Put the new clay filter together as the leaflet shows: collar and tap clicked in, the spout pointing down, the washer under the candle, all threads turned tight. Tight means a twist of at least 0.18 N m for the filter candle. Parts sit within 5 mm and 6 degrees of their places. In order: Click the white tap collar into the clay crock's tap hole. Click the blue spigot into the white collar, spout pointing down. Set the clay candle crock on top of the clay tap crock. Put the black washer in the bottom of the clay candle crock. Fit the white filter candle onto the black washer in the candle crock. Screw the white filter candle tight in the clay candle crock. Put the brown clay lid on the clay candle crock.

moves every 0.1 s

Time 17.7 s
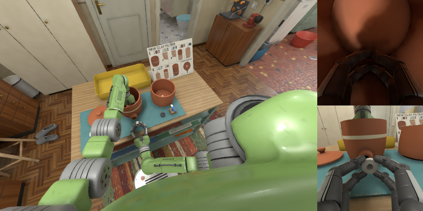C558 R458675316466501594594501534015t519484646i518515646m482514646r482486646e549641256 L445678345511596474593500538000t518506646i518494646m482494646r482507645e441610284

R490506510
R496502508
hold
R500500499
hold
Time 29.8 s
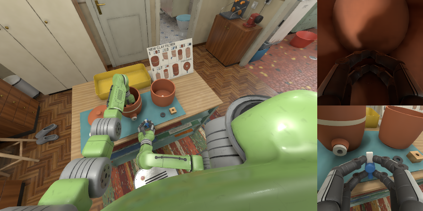C558 R473673316490538592598486516009t519487646i518512646m482512646r482488646e555635256 L445678346510596474593500538000t518506646i518493646m482494645r482507646e441610285

R469513474527482519500
R471514481524482517500
R477510494517486512500
R484505509
R492502513
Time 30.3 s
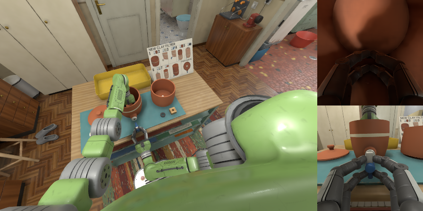C558 R459676310462499592592500538009t519487646i518512646m482512646r482488646e551641258 L445678346510596474593500538000t518506646i518493646m482494645r482507646e441610285

R497501508 Lr500496499
hold
hold
R500499500
R499499505499500500500
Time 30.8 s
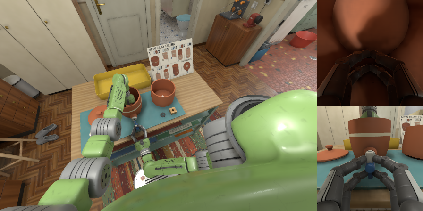C558 R458677313462500592592500538009t519487646i518512646m482512646r482488646e550641257 L445678346510596474593500538000t518506646i518493646m482493645r482506646e441610285

R497499510
R496499512 L500499498500499500500
R495499511
R496499510
R496500509 L499500498
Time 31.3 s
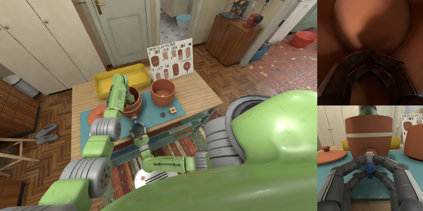C558 R456677319462500592592500538009t519487646i518512646m482512646r482488646e548641256 L445678345510596474592500539000t518506646i518493646m482493645r482506646e441610285

R496500508
R497499508
R498499505
hold
hold
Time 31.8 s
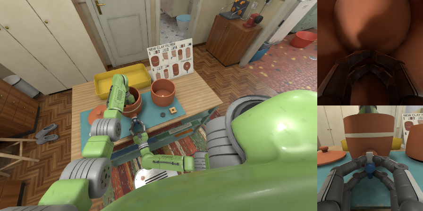C558 R455677322462500592592500538009t519487646i518512646m482512646r482488646e547641255 L445678345510596474592500539000t518506646i518493646m482493645r482506646e441610285

hold
hold
L501499499
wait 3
R499499503t500520490i500472484m500471483r500529484 L501500496
R497499506t500532479i500457467m500456465r500544467 L503500493
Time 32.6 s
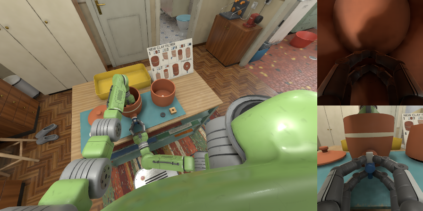C558 R455677322462500592592500538008t519487646i518512646m482511646r482488646e547641255 L445677345510596475592500538000t518506646i518493646m482493645r482506646e441610284

R496499508t500537473i500451457m500451455r500550457 L504500491
R495499510m500451456 L506501488499500499500r500497499
R495499512m500452458 L507503486
R495499514 L508504484r500498499
R495499514 L508506484m500502500
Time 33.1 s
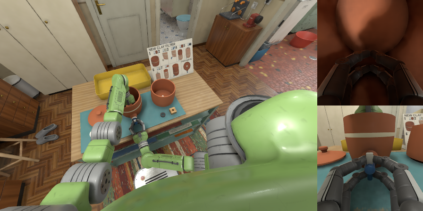C558 R454677323461500592592500539006t519488644i518511644m482510644r482489644e546641255 L445676345509597477592500538000t518506646i518493646m482494645r482506645e442612282

Lm500501500
Rt499528480i500460465m500458464r500542464 Lr500498500
hold
Rt499493506i500504505m500504505r500497505 Lr500499500
Lm500499500
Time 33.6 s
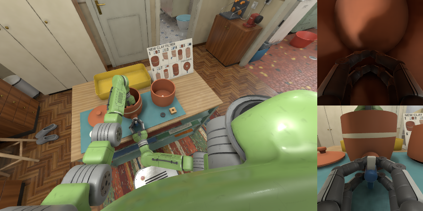C558 R454677325461500592592500539000t519494641i518504642m482504642r482495642e545642255 L446676343510597476592500538000t518506646i518493646m482495644r482506645e442613281

R497499504t499487505i500515504m500515504r500486504 L503505493
R497499503t499486504i500514503 L501505498
R498499501t499485503i500513502r500486502 L500504501
Rt500491502i500512503m500511503r500487503 Lr500501500
Rt500499500i500510502m500508502 L500502499
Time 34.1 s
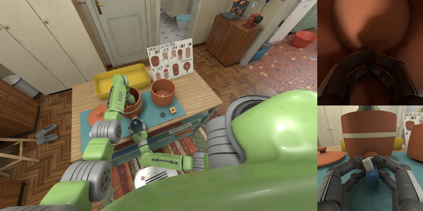C558 R454677325462500592592500538020t518478647i518515645m482518646r482482646e545642255 L446677344511596474592500538000t518506646i518493646m482493644r482507645e442611283

Rt500502500i500510503m500503501r500498501
R502499495i500510503m500499500r500501500
R506499486r500502500 Lr500498500
R509500477i500499500
R510500474501499500500i500495499
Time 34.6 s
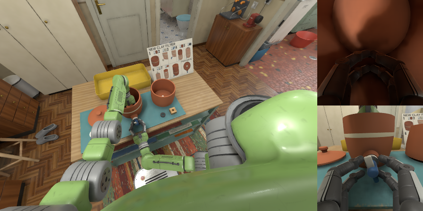C558 R456677320462501592592501538028t518480647i518524648m482520647r482480647e548641255 L446678343511596474592500538000t518506646i518493646m482494644r482507645e442611283

R508500479r500501500 Lm500501500
R504500489 Lr500498499
R501499496
hold
Lm500502500
R500500501 L500499499500499500500
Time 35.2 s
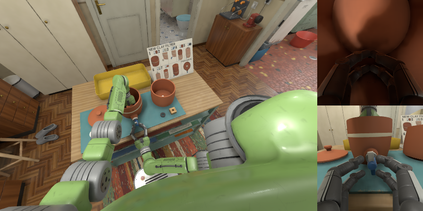C558 R458677315461500592592500539023t518480647i518519647m482520647r482481647e550641256 L446678343511596474592500538000t518506646i518493646m482493645r482507645e441612283

R500501504500499500500 L500499499500498500500
R500501506500498500500t500506500i500494500m500494500r500506500 L501499499500497500500
R500500507500497500500 Lr500497499
R500500506t500506500m500494500r500506500 L501499499501498500500
Rt500506500i500494500m500494500r500506500 Lm500503499
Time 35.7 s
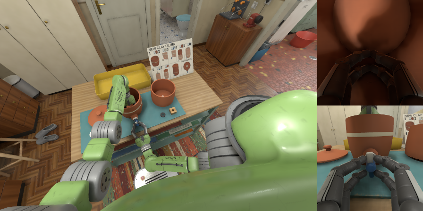C558 R458677318458500591591500542013t518486647i518515647m482515647r482486647e551641255 L446678344512596475591500542000t518506646i518493646m482493645r482507645e441612282

Rt500501500i500494500m500494500r500506500
R500499499i500499499m500500499r500506499
R500499501t500506497i500493497m500494497r500506497
R499499502t500512495i500488494m500488494r500511494 L500500499
R498499503t500515494i500482492m500481492r500516492
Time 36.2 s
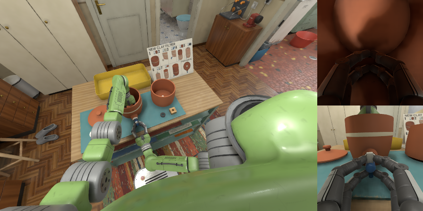C558 R458677319458500591591500542010t518488647i518513647m482513647r482489647e551641255 L446678344512596475591500542000t518506646i518493646m482494645r482507645e441612282

R498499503
R498499502t500512495i500482492
hold
R499499501
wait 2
R500498499
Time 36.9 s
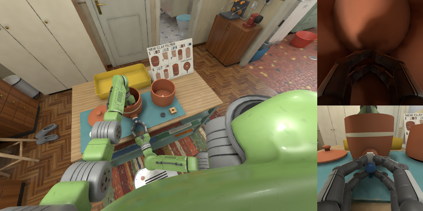C558 R457677320458500591591500542009t518489647i518513647m482512646r482490646e551641255 L446678344512596475591500542000t518506646i518493646m482494645r482507645e441612282

R500498498 L500500499
R500498498
hold
R499498500 L500499499
R498498502 Lr500496499
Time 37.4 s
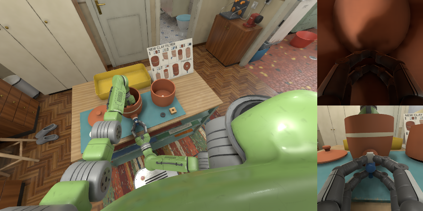C558 R457677320458500591591500542009t518488647i518513647m482512646r482490646e551641255 L446678344512596475591500542000t518506646i518493646m482494645r482507645e441612282

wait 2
R499499500 Lm500503499
hold
Rt500509496i500486494m500487495r500512495
Rt500503499i500495499m500496499r500504499
Rt500499500i500501500m500501500r500499500
Rt500499500i500501500m500501500r500499500
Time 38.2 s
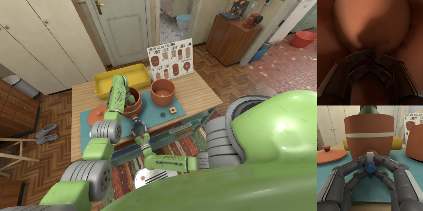C558 R457676320458500591591500542012t518487647i518514647m482513647r482488646e551641255 L446678344512596475591500542000t518506646i518493646m482493645r482507646e441612283

Rt500498500i500502500m500502500r500498500
Rt500498500i500502500m500502500r500498500
Rt500496500i500504500m500504500r500496500
hold
Ri500501500m500502500r500497500
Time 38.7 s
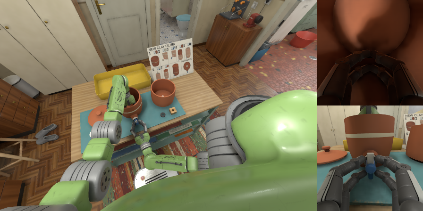C558 R457676321458500591591500542020t518482647i518518647m482518647r482484647e550641255 L446678344512596475591500542000t518506646i518493646m482493645r482507646e441612283

Rr500498500
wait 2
R501500497
R504500491
R507500487
R505500490 L500499499
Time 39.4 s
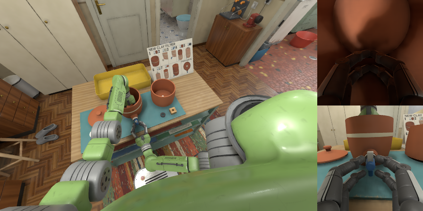C558 R458677318458500591591500542019t518482647i518518647m482518647r482483647e552640255 L446678344512596475591500542000t518506646i518493646m482493645r482507646e441612283

hold
R500500498
R500500499
Rt500504499i500496499m500497500r500503500
Rt500506499i500494499m500495500r500505500
Rm500495500
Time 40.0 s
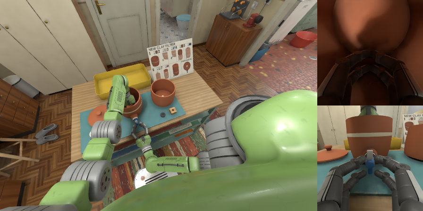C558 R459677317458500591591500542014t518485647i518515647m482516647r482485647e552640256 L446678344512596475591500542000t518506646i518493646m482493645r482507646e441612283

Rt500505500i500495500m500495500r500505500
Rt500504500i500496500m500495500r500505500
Rt500504500i500496500m500495500r500505500 Lm500504499
Rt500504500i500495500m500495500r500505500
Rt500504500i500495500m500495500r500505500
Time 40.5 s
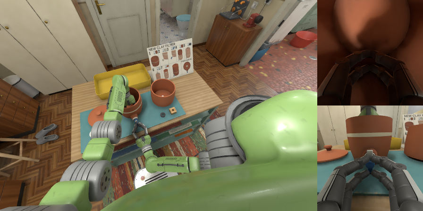C558 R459677317458500591591500542001t518492646i518509646m482509647r482492647e552640256 L446678344512596475591500542000t518506646i518493646m482494646r482507646e441612283

Rt500504500i500495500m500495500r500504500
R499500502500499500500t500504498i500494497m500493497r500507497
R498500504t500505497i500492496m500491496r500509496 L500499498
R497500506t500504498i500494497m500493497r500507497 L501499495
R496499507 L503499492
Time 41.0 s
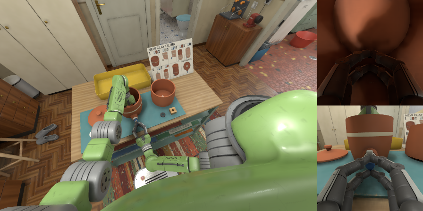C558 R458677318457500590590500543000t518494646i518506646m482506647r482494647e552640255 L446677344512596476591500542000t518506646i518493646m482494646r482507646e441612282

R495498509 L505500490m500503499
R493499512t500506498i500491497m500490496r500510496 L506503487m500502499
R492499515501500500500 L508504485r500497499
R491499517 L509506482
R491499517
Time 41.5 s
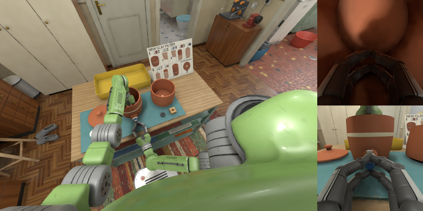C558 R458677320456500590590499544000t519494646i518506646m482507646r482492646e552640255 L445675344510597479591500542000t518506646i518493646m482496644r482507645e441614280

R499500500500500500500 L499502500499500500500m500500501r500498499
Lm500499501
Ri500491496 L499501500
Lm500502499
hold
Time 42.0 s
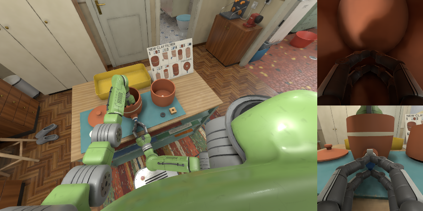C558 R458677319456500590590499544000t518494647i518506647m482507647r482495646e552640255 L445675344510597478591500542000t518506646i518493646m482494645r482507645e442613280

hold
Rt500505497i500493496m500492496r500507497
Rt500498499i500501498m500500498r500499499
Rt500490500i500510500m500508500r500490501
Rt500488501i500512501m500511500r500487501 Lr500497499
Rt500490501i500511501r500487502
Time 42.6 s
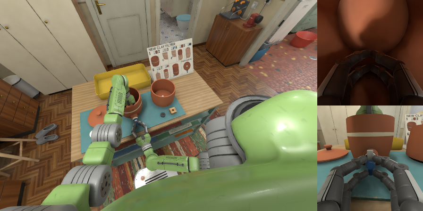C558 R458677319456500590590499544014t518484647i518514647m482514647r482486646e552640255 L446675343510597478591500542000t518506646i518493646m482494645r482507645e442613280

hold
Rr500497500
hold
R500499500 L499500500
R498498503500501501500 L498500502
R497498506 L498499503m500502499
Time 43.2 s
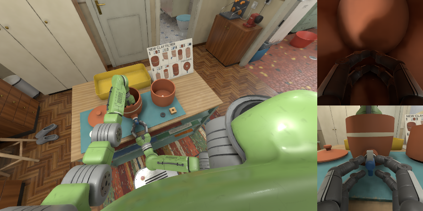C558 R458677320457500590590500543021t518481647i518518647m482518647r482482647e552640255 L445676344510597478591500542000t518506646i518493646m482494645r482507645e441613281

R496498507
R497499506 Lr500497499
hold
hold
hold
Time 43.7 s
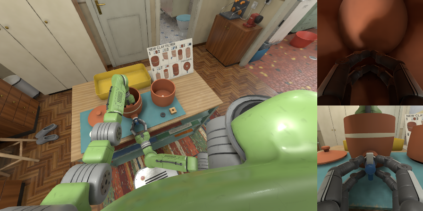C558 R456677322457499590590500543021t518481647i518518647m482518647r482482647e550641254 L445676344510597478591500542000t518506646i518493646m482494645r482507645e441612281

Rt500506500i500495500m500495500r500505500 Lm500503499r500497499
hold
Rt500506500i500495500m500495500r500505500
Rt500506500i500495500m500495500r500505500
Rt500501499i500495500m500495500r500505500 Lr500496499
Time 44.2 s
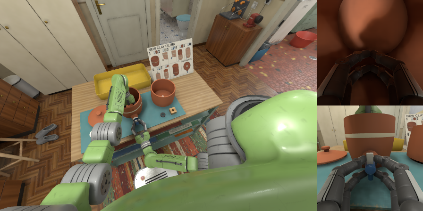C558 R456677322457499590590500543011t518487648i518514647m482513647r482487647e550641254 L445676344510597478591500542000t518506646i518493646m482494645r482507645e441613281

Ri500500499m500499500r500505500
Rt500504498i500497499m500497499r500502499
Rt500511496i500488495m500489495r500510495
Rt500517493i500479491m500479490r500519490
Rt500520491i500474487m500474486r500524487
R501500497m500475487r500523488
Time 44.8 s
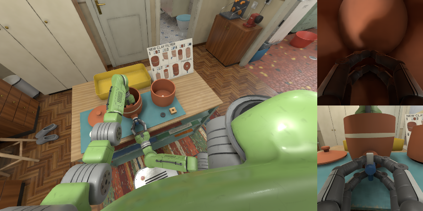C558 R456676322457499590590500543008t518489647i518512646m482511646r482490646e550641254 L445676344510597478591500542000t518506646i518493646m482493645r482506646e442612281

R503500494
R503500492
hold
hold
hold
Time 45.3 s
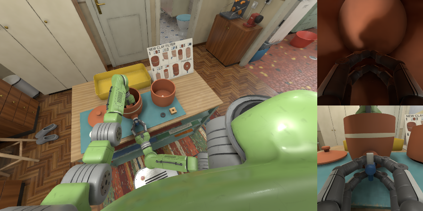C558 R457676321457499590590500543008t518489647i518512646m482511646r482490646e551641254 L445676344510597478591500542000t518506646i518493646m482493645r482506646e442613280

hold
hold
hold
L500498497
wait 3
Rt500514494i500481491m500481491r500517492
Rt500505499i500493498m500493498r500506498
